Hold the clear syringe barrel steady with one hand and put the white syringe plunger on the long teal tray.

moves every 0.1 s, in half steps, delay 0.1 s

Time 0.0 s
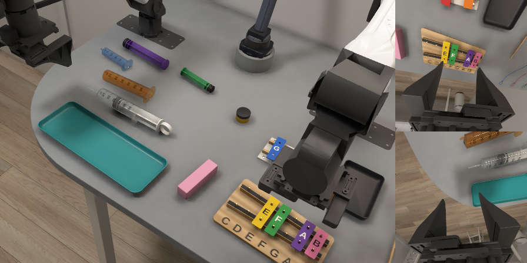C547 R433644432502600501584499445075 L556646352500600502584501446075

hold
R502500496494492499500 L485498506497508506500
R509500489488478501497 L462498518494520515497
R516502484480462500500 L438498535491534523500
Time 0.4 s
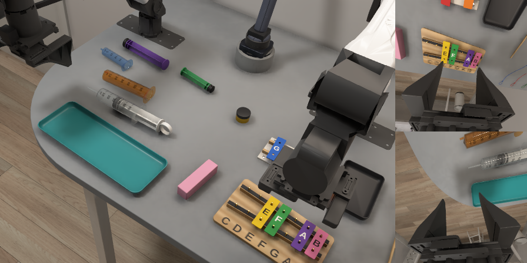C547 R433645431502600500584499447072 L556646352499600501583502444075

R524502483474450499500 L415500555491548529500
R529496479468442500500 L404496568488554531500
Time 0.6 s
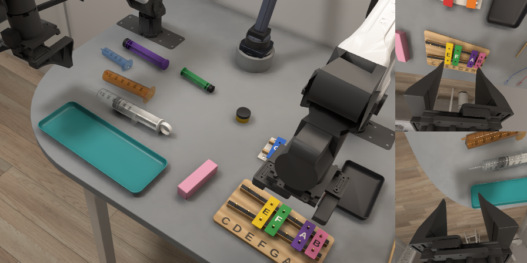C547 R435646432503600498589497454072 L551647356495600501577504437072

R531494477466440500497 L400494569488556533497
R531496479466438500500 L404496568490556531500
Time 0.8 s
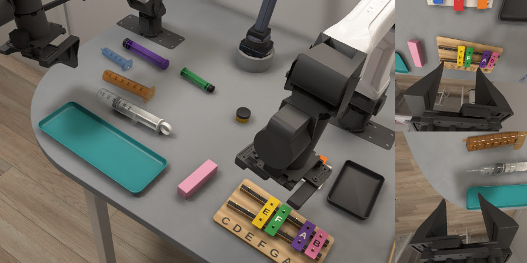C547 R436646431504600494593494463069 L546647360491600500570507429069

R530500481468436500500 L406498564490554531500
R530504481468436498500 L408500562490554531500
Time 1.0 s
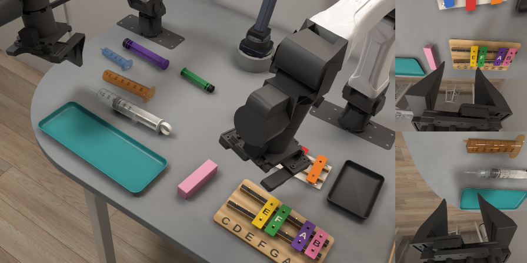C547 R439646431506599489597492475069 L540648365485599500560509420069

R530504481470436499497 L410498562491552529497
R531504479470438499500 L410496564491554529500
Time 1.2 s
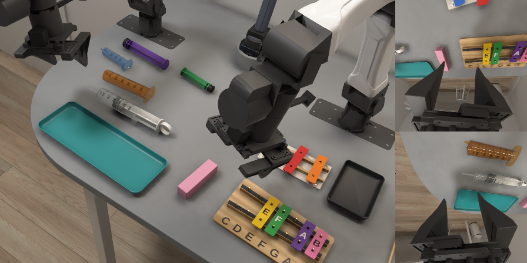C547 R441647431508598485599490489066 L534649370480598501549511413066

R530504481470438501500 L408496564490554531500
R532502482470440501500 L410506566493554529500
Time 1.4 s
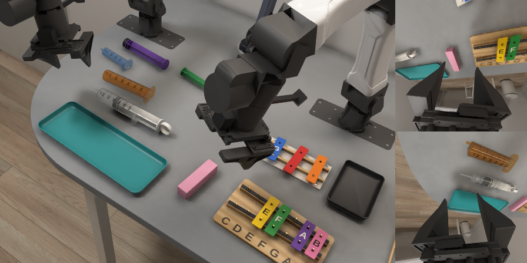C547 R444649430512597480599489506066 L526649376474597503534512407066

R532502483470440501497 L412522569497554524497
R530502483470440499500 L408524568497554524500
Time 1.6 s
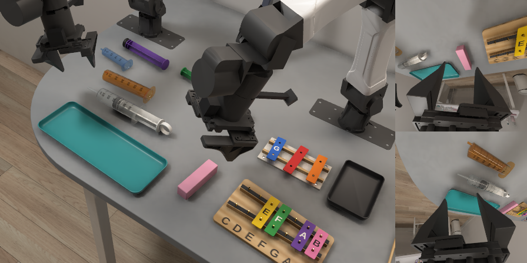C547 R445649430514597478598489516063 L522650380471595505525512404063

R530502483470440499500 L402518565495554526500
R532502483470442499500 L398518565495554528500
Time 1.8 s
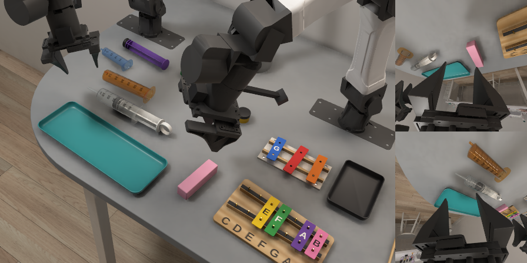C547 R448650430519595475594490532063 L514651386465593508508512401063

R534502484470442499497 L398514565493554527496
R534500484470442499500 L398508567493556529500
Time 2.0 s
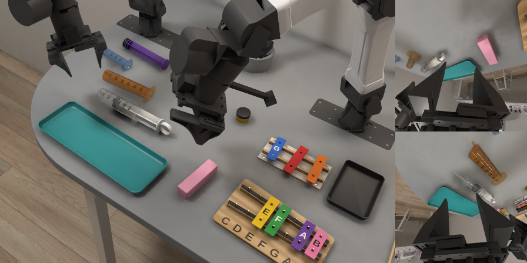C547 R450651429523593473590491543060 L509652391462592512496511401059

R534500484470440499500 L398506567493556529500
R534500484470440499500 L398504569495556530500
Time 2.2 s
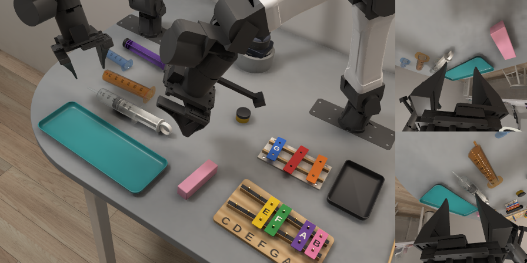C547 R451652429526592471585492551060 L504653395460591514486509401059

R534500486470442499497 L400506569495556530497
R536500488470442499500 L404510570495554528500
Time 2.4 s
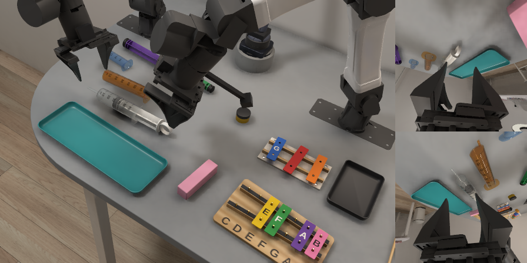C547 R453652429530591470578494562057 L498653400457588518473507404056

R535500490472444499500 L408512570495552526500
R533502492474450499500 L418512563496546522500
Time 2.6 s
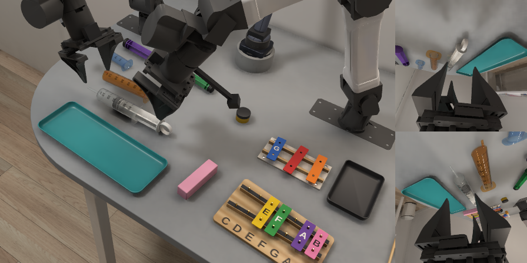C547 R455653429534589470570497571057 L492654405455586522461504408056

R531502495478458498500 L430510552496536518500
R525502497484468498500 L448506536498526514500
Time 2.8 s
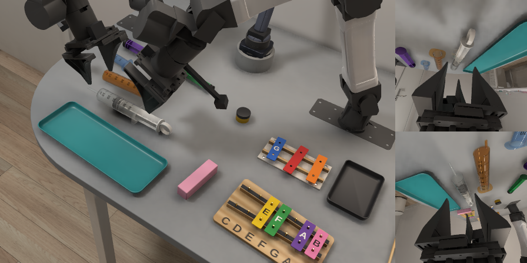C547 R457654429538588470562500578057 L487655410454585526452501412056

R518498498
hold
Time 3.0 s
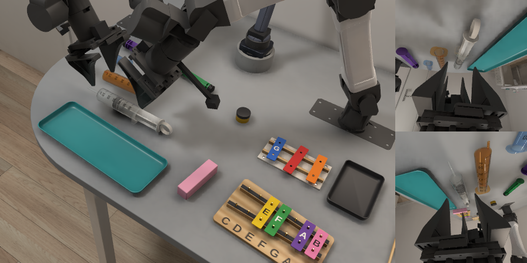C547 R458654429541587471557501582057 L484655413453584528447499415056

R510494497492490499500
hold
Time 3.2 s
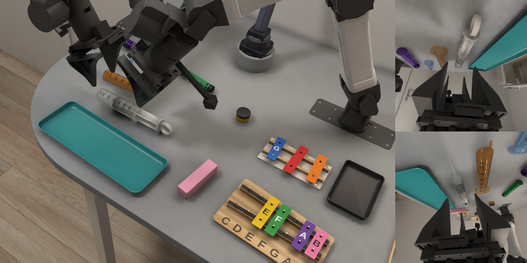C547 R459654428541586471555503584057 L484655413453583529446498416056

hold
R513508487492496497500 L476516497504504502500
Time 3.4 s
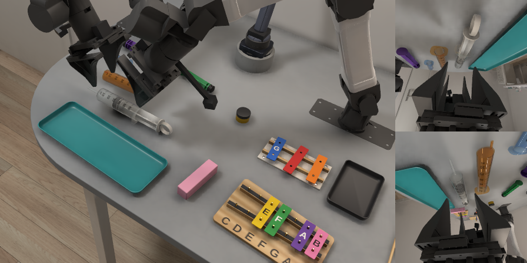C547 R459654428541586471554503584057 L484655413453583529446498416056

R518532470492498497500 L465538486508506503500
R522552464490498497500 L468562480510506499500
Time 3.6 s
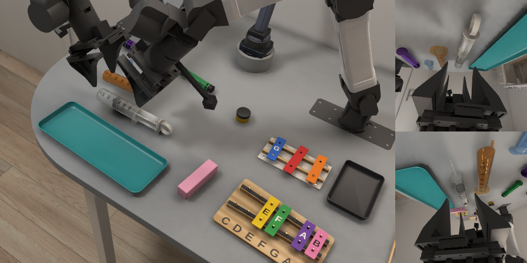C547 R459655428542586470553504584057 L483655413453583530445499416056

R522564466 L484584482511504495500
R517570478496500496500 L498588486509504493500
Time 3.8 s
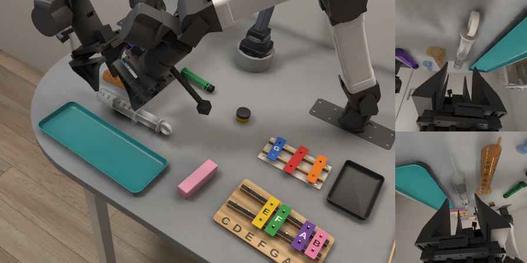C547 R461657426542585469553505585057 L481659412454583531445500417056

R512566487498502496500 L503576494507504495500
R509556493500502496500 L508568503507504495500
